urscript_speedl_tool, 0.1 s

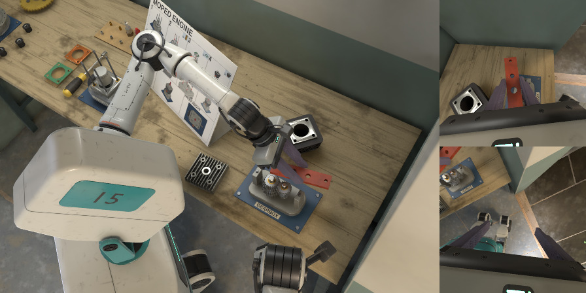R 21 911 171, 0 100 0, 35 0 -93, 128. L 97 1066 530, 52 84 -19, -34 0 -94, 37. Base. Camera 1202, -9 86 50, 99 11 0

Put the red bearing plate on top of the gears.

speedl(in_tool([0.000, 0.000, 0.000, 0.00, 0.00, 0.00]), a=5) # right
rq_move(0) # right
speedl(in_tool([-0.121, 0.081, -0.072, -0.32, -0.03, 0.56]), a=5) # left
rq_move(200) # left
set_base([0.000, 0.000, 0.00])
